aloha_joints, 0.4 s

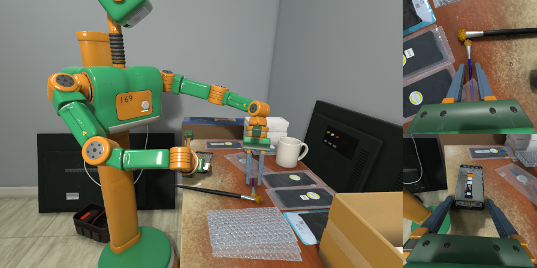R joints 47 2 -46 60 -93 86 -82, 315 105 14, -41 72 -56, 87 49 0, 80. L joints 75 35 -77 55 -86 68 -45, 502 164 15, 21 -35 -91, -87 -50 -1, 24. Torso joints 677. Camera 743 -364 375, -62 71 -35, 75 66 2
[1.308, 0.608, -1.339, 0.954, -1.502, 1.195, -0.785, 0.30, 0.812, 0.027, -0.802, 1.045, -1.616, 1.501, -1.426, 1.00, 0.677]

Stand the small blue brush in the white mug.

[1.307, 0.593, -1.338, 0.926, -1.497, 1.198, -0.808, 0.03, 0.820, 0.012, -0.809, 1.011, -1.622, 1.503, -1.430, 1.00, 0.676]
